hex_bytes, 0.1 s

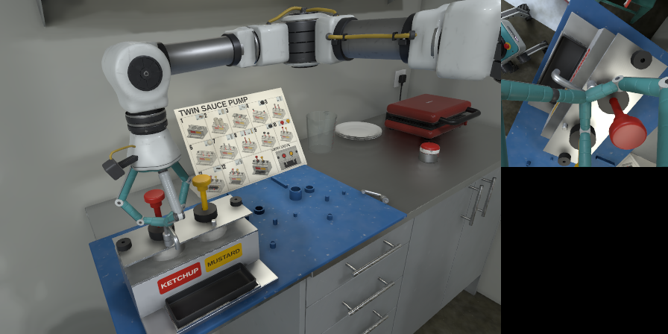R -168 358 476, -1 100 -1, -56 0 83, 0, tips 0 -3 164, 5 3 165, -4 3 165. Base. Camera 525, -2 43 90, 100 6 0

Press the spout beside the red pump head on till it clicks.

8037FC7D4800800800DDB800800800800800800800800800800800800
